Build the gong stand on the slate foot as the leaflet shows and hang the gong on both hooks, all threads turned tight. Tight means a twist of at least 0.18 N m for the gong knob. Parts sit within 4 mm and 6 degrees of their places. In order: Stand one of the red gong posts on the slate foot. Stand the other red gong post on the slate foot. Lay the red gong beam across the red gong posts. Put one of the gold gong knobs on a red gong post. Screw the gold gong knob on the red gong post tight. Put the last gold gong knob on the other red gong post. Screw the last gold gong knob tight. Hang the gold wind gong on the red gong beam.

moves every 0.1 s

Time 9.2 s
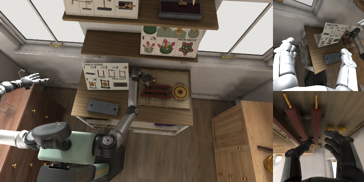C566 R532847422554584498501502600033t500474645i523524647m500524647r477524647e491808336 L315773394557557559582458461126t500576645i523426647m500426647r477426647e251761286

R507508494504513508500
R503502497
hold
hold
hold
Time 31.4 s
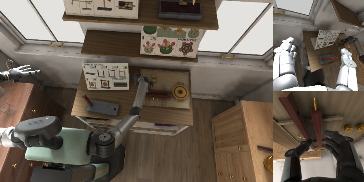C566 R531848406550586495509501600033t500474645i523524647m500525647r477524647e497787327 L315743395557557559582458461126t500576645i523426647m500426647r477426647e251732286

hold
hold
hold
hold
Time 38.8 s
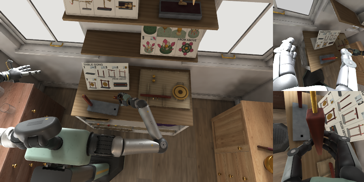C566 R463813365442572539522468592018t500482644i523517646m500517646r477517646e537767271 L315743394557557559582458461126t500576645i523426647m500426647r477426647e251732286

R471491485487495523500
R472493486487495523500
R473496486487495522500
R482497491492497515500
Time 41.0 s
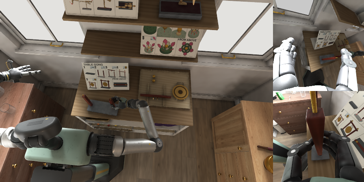C566 R448818357415550518520498598018t500482644i523517646m500517646r477517646e531780272 L315743394557557559582458461126t500576645i523426647m500426647r477426647e251732286

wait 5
R501499499
R501500499
hold
R500501499
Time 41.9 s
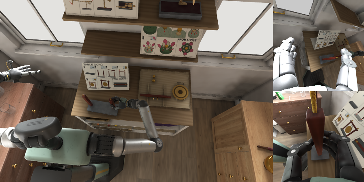C566 R449818358415550518520498598018t500482644i523517646m500517646r477517646e531780272 L315743394557557559582458461126t500576645i523426647m500426647r477426647e251732286

R500502499
R501502499
R501503499
R500503499
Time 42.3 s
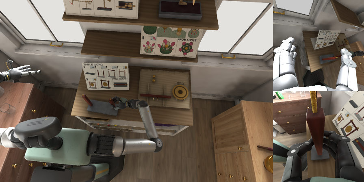C566 R449819358415550518520498598018t500482644i523517646m500517646r477517646e531780272 L315743394557557559582458461126t500576645i523426647m500426647r477426647e251732286

hold
hold
hold
Rt500527487
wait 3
R500503498
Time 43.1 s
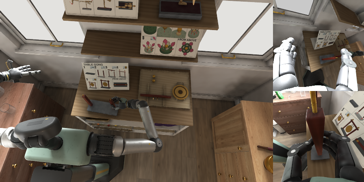C566 R449820358415550518520498598018t500482644i523517646m500517646r477517646e531781272 L315743394557557559582458461126t500576645i523426647m500426647r477426647e251732286

R500507498
R500508499
R501507499
R501504499
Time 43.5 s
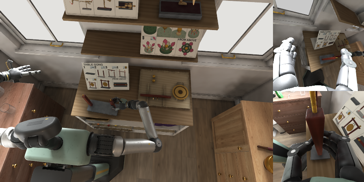C566 R449823357415550518520499598018t500482644i523517646m500517646r477517646e530782272 L315743394557557559582458461126t500576645i523426647m500426647r477426647e251732286

hold
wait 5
Rt500514494i500491497m500492497r500491497
Rt500500501i500499500m500499500r500499500
Rt500499500i500501500m500501500r500501500
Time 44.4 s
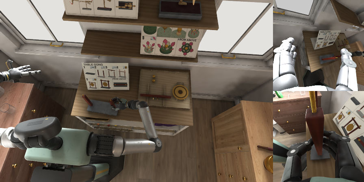C566 R449823357415550519520498598020t500480645i523518647m500518646r477518647e530782272 L315743394557557559582458461126t500576645i523426647m500426647r477426647e251732286

hold
Rt500500499i500501500m500501500r500501500
R500500499i500501500m500501500r500501500
Rt500496500i500505500m500505500r500505500
Rt500491500i500509500m500508500r500509500
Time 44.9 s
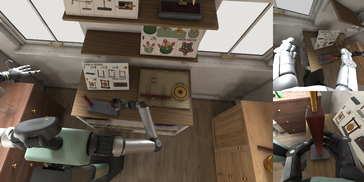C566 R449824357415550518520499598024t500478645i523520647m500520647r477520647e530782272 L315743394557557559582458461126t500576645i523426647m500426647r477426647e251732286

Rt500489500i500510500m500510500r500510500
Rt500492500m500507500
Rt500496500
hold
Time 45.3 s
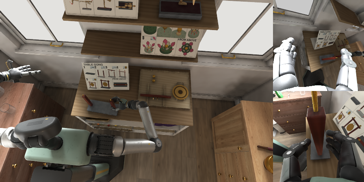C566 R449824357415550518520498598043t500469645i523530647m500530647r477530647e530782272 L315743394557557559582458461126t500576645i523426647m500426647r477426647e251732286

hold
hold
R509494497
R519488495
R524487495501500499500
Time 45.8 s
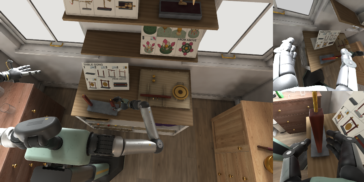C566 R454820357415550519521498598043t500469645i523530647m500530647r477530647e532779271 L315743394557557559582458461126t500576645i523426647m500426647r477426647e251732286

R524491496503501497500t500502500i500498500m500498500r500498500
R522500501507503491500t500505500i500494500m500495500r500495500
R520509506511504486500r500495500
R520514509514505483500t500505500i500495500m500495500r500495500
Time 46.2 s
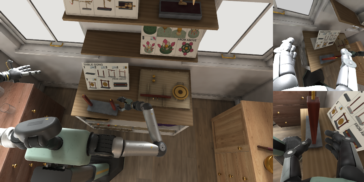C566 R464822358425559529523483596035t500472645i523525647m500526647r477526647e535771266 L315743394557557559582458461126t500576645i523426647m500426647r477426647e251732286

R521517510516506481500t500504499i500498499m500498499r500498499
R521519511517507479500t500512496i500493498m500494498r500493498
R520519511516507479500t500501500i500499500m500500501r500499500
R520517512516507478500t500506499i500496500m500497500r500497500
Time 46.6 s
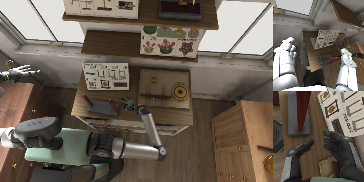C566 R473831364448569550522454586026t500479643i523521646m500522646r477522646e535770258 L315743394557557559582458461126t500576645i523426647m500426647r477426647e251732286

R520515513515507478500t500496502i500502501m500501501r500502501
R519514514514508478500
R519513515512508477500
R518513514509508476500
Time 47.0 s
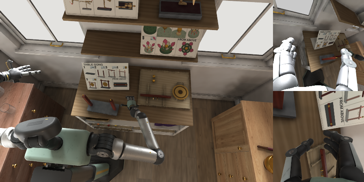C566 R482837371479570568510432573028t500476645i523522647m500522647r477523646e532776254 L315743394557557559582458461126t500576645i523426647m500426647r477426647e251732286

R518512514506508476500
R519512515501510476500
R520513516497512477500
R522511517493514479500
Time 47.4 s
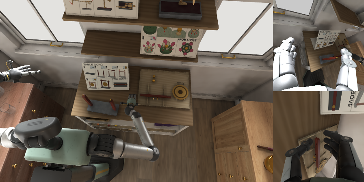C566 R492843378514572568497432573029t500476645i523522647m500522647r477523646e526788259 L315743394557557559582458461126t500576645i523426647m500426647r477426647e251732286

R524509518490516481500
R526504520488516483500
R527501522485515485500
R527498522481513488500
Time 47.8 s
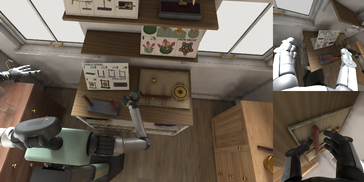C566 R505845387546576546499448586029t500476645i523523647m500522647r477523646e513803276 L315743394557557559582458461126t500576645i523426647m500426647r477426647e251732286

R525499519478510492500
R524501515476507498500
R523503512475504503500
R522506509475502508500
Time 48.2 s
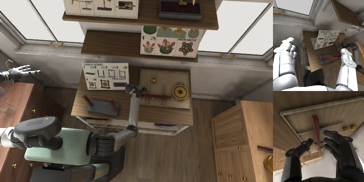C566 R515846392549586512507482598029t500476645i523523647m500522647r477523646e491812299 L315743394557557559582458461126t500576645i523426647m500426647r477426647e251732286

R520506507477502510500
R512503504486501507500
R504500501
hold
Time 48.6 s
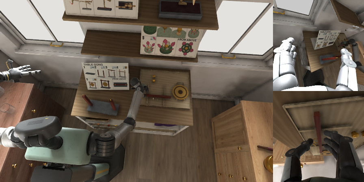C566 R520848394542591496509500600029t500476645i523523647m500522647r477523646e485807312 L315743395557557559582458461126t500576645i523426647m500426647r477426647e251732286

hold
R500499500500500500500
hold
hold
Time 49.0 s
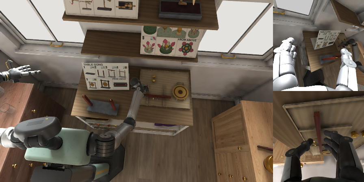C566 R520847394542590496509500600029t500476645i523523647m500522647r477523646e486807312 L315743394557557559582458461126t500576645i523426647m500426647r477426647e251732286

hold
hold
hold
hold
hold
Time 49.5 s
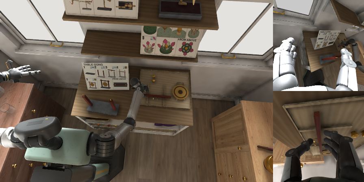C566 R520847394542590496509500600029t500476645i523523647m500522647r477523646e486807312 L315743394557557559582458461126t500576645i523426647m500426647r477426647e251732286

hold
hold
hold
R506512498500499501500
R511524498
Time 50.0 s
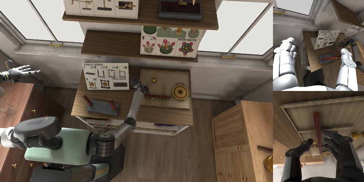C566 R521851394542591496508500600029t500476645i523523647m500522647r477523646e487807312 L315743394557557559582458461126t500576645i523426647m500426647r477426647e251732286

R512525499
R510519499501499500500
R508515499
R506512498
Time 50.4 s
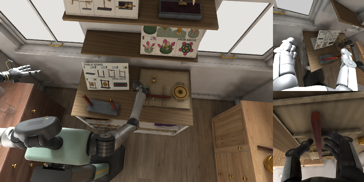C566 R525860394542591497507500600029t500476645i523523647m500522647r477523646e492805310 L315743394557557559582458461126t500576645i523426647m500426647r477426647e251732286

R504506499
hold
hold
Rt500502500i500498500m500498500r500499500
Rt500505500i500495500m500495500r500495500
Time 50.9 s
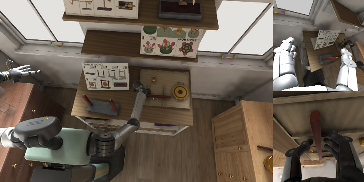C566 R525861394542591497507500600028t500476645i523522647m500522647r477523646e493805310 L315743394557557559582458461126t500576645i523426647m500426647r477426647e251732286

Ri500495500
Rt500505500i500495500m500495500r500495500
Rt500505500i500495500m500495500r500495500
Rt500505500i500495500m500495500r500495500
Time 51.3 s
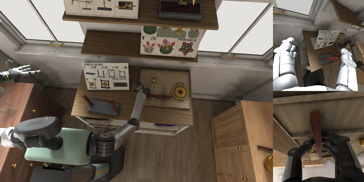C566 R525861394542591497507500600016t500482645i523516647m500516647r477517647e493805310 L315743394557557559582458461126t500576645i523426647m500426647r477426647e251732286

Rt500505500i500495500m500495500r500495500
Rt500501500i500495500m500495500r500495500
Ri500499500m500499500r500499500
Rt500512495i500494497m500494497r500495498
Rt500524488i500489495m500489495r500490495
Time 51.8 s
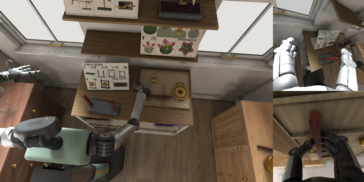C566 R525861394542591497507500600012t500484645i523513647m500513647r477513647e493805310 L315743394557557559582458461126t500576645i523426647m500426647r477426647e251732286

Rt500530483i500485493m500485493r500485493
R500498499
R500492499i500485493m500484493
R500485499t500527485
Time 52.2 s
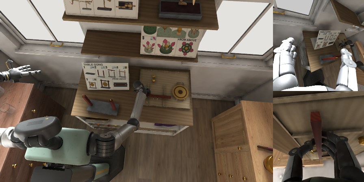C566 R525859394542591497507500600010t500485644i523513646m500513646r477513646e493805310 L315743394557557559582458461126t500576645i523426647m500426647r477426647e251732286

R500473499
R500462499
R501457499
R501459498
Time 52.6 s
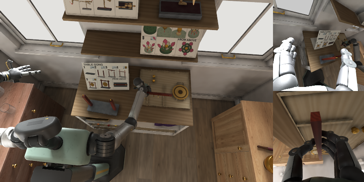C566 R525843394541591498507499600010t500485644i523512646m500513646r477513646e488806312 L315743394557557559582458461126t500576645i523426647m500426647r477426647e251732286

R500474498
R500490499
hold
hold
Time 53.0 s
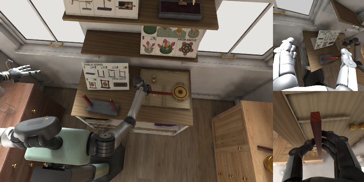C566 R525839394542591497507500600010t500485644i523512646m500513646r477513646e486806314 L315743394557557559582458461126t500576645i523426647m500426647r477426647e251732286

hold
hold
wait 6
B498501497
B492506488
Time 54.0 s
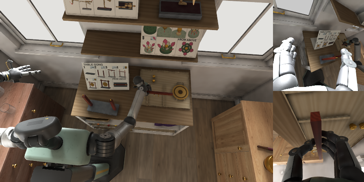C566 R526839393542591497507500600010t500485644i523512646m500513646r477513646e486806314 L316743395557557559582458461126t500576645i523426647m500426647r477426647e250732286

B482514475
B472522461
B463529449
B458534440
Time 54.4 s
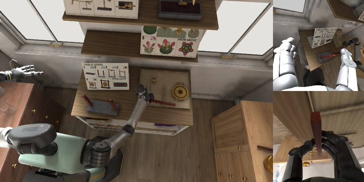C566 R531839368541591492518500598010t500485644i523512646m500513646r477513646e481806293 L322743392563557553577459452126t500576645i523426647m500426647r477426647e245732291

B453539433
B452540431
B452540430
B454539431
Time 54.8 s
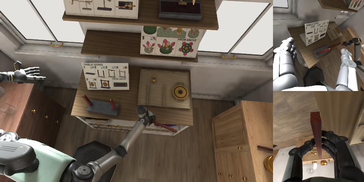C566 R530839319539591484538500592010t500485644i523512646m500513646r477513646e468806256 L331743386573557538566458437126t500576645i523426647m500426647r477426647e236732303

B457536436
Rt500527486i500485494r500484493 B463531446
B470524458
B479516470
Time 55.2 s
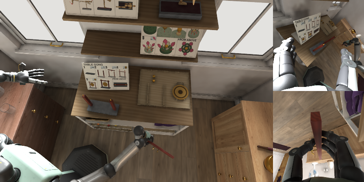C566 R523838281536591478553499585010t500485644i523513646m500513646r477513646e451806229 L337743380578557526554458427126t500576645i523426647m500426647r477426647e230732315

B488508483
hold
hold
hold
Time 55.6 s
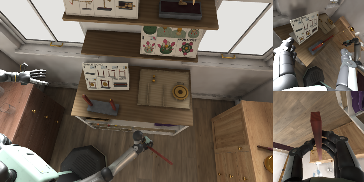C566 R522839274535591477556500583010t500485644i523513646m500513646r477513646e448806225 L340743379579557523552458425126t500576645i523426647m500426647r477426647e230732317

hold
hold
hold
hold
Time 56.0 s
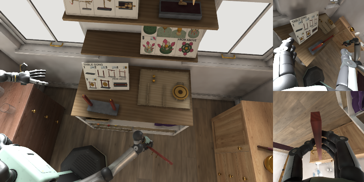C566 R522838274535591477556500583010t500485644i523513646m500513646r477513646e448806225 L339743378579557523552458425126t500576645i523426647m500426647r477426647e230732316

hold
hold
hold
R490488515507500495500
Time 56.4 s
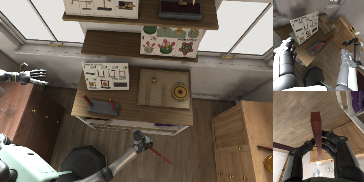C566 R522839274535591477556500583010t500485644i523513646m500513646r477513646e448806225 L340743379579557523552458425126t500576645i523426647m500426647r477426647e230732316

R480478531514500491500
R476474538516500489500
R476474539516500489500
R477473538516500491500
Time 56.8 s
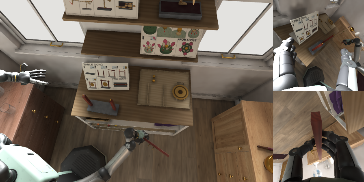C566 R513829290548588497553473580010t500485644i523513646m500513646r477513646e443809225 L339743379579557523552458425126t500576645i523426647m500426647r477426647e230732316

R477474537515500493500
R477474537515500493500
R476474536514500493500
R475473535514500494500
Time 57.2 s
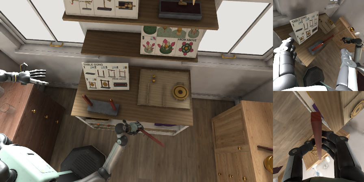C566 R503817307557580515550451572010t500485644i523513646m500513646r477513646e444809225 L340743379579557523552458425126t500576645i523426647m500426647r477426647e230732316

R475473534513500495500
R474473534512500496500
R472473534512500496500
R471472533512500495500
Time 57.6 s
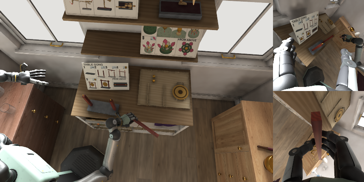C566 R491806323563572529546435561010t500485644i523513646m500513646r477513646e447804229 L339743379579557523552458425126t500576645i523426647m500426647r477426647e230732316

R470472532512500495500
R469473530512500496500
R468474528511500496500e510480519
R466474528511499494500e510476521
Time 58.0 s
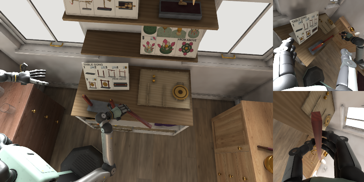C566 R476793339568560542541421546010t500485644i523513646m500513646r477513646e454794238 L339743379579557523552458425126t500576645i523426647m500426647r477426647e230732316

R464475527511498494500e511474521
R462476525510497493500
R460477523509497492500
R459478521509496492500
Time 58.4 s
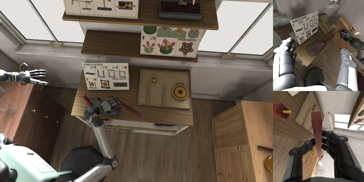C566 R461784350572547551531412537010t500485644i523513646m500513646r477513646e457784245 L339743379579557523552458425126t500576645i523426647m500426647r477426647e230732316

R456480520509494491500
R454484518508493491500
R454487516507493491500
R453491514508492491500
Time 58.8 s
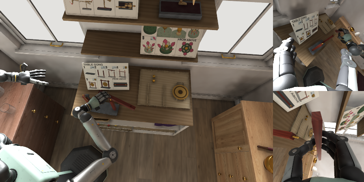C566 R441777359572530563515405527010t500485644i523513646m500513646r477513646e458770256 L339743379579557523552458425126t500576645i523426647m500426647r477426647e230732316

R452495512508491491500
R451502509509491492500
R450508507510491494500
R453515505510492496500
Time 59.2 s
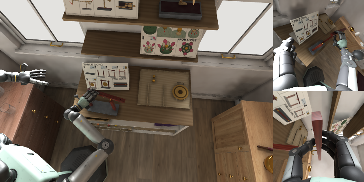C566 R420777364566512575501401515010t500485644i523513646m500513646r477513646e451755268 L339743379579557523552458425126t500576645i523426647m500426647r477426647e230732316

R454521504510493498500t500526486m500483492
R455526503511494499500
R460526501511495499500
R475516500507497500500
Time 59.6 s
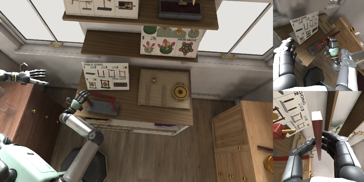C566 R401788366559497581498400498010t500485644i523513647m500513646r477513646e435749279 L339743379579557523552458426126t500576645i523426647m500426647r477426647e230732317

hold
R501499497500500500500
hold
hold
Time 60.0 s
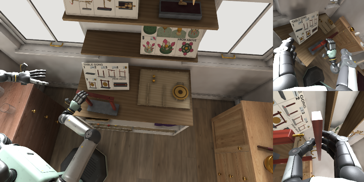C566 R399789366558495581498400496010t500485644i523513647m500513646r477513646e433749280 L340743379579557523552458425126t500576645i523426647m500426647r477426647e230732317

hold
hold
hold
hold
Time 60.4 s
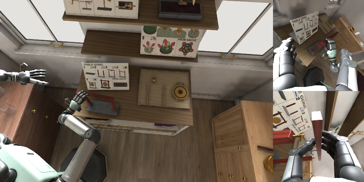C566 R398789366558495581498400496010t500485644i523513647m500513646r477513646e433749280 L339743379579557523552458426126t500576645i523426647m500426647r477426647e230732317

hold
hold
hold
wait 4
R502503498501500499500
